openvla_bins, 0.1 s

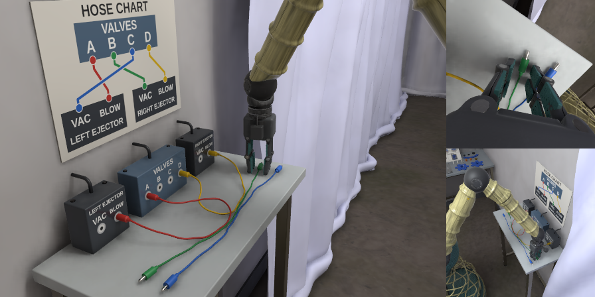R 101 46 1096, 2 92 38, 96 9 -26, 32. Camera 1384, -2 -92 -38

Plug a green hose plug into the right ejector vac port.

128 128 128 128 128 128 73
